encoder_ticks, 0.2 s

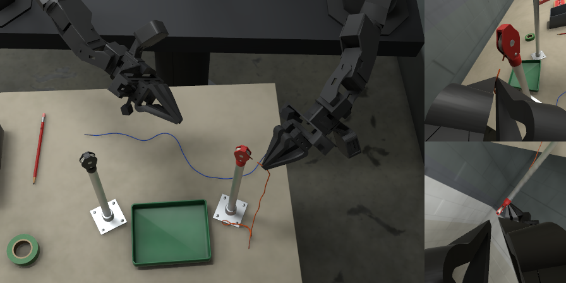R joints 42 26 81 -36 -15 -18, 544 0 299, 64 77 -8, -51 34 -79, 12. L joints 22 24 76 49 31 78, 617 164 264, 59 -65 -48, -76 -24 -61, 2. Camera 1031 22 1178, -45 4 -89, 1 100 4
2521,2347,2966,1643,1875,1839,12,2294,2316,2914,2609,2401,2934,2

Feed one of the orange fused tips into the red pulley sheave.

2521,2348,2966,1643,1875,1839,12,2294,2316,2914,2609,2401,2934,1
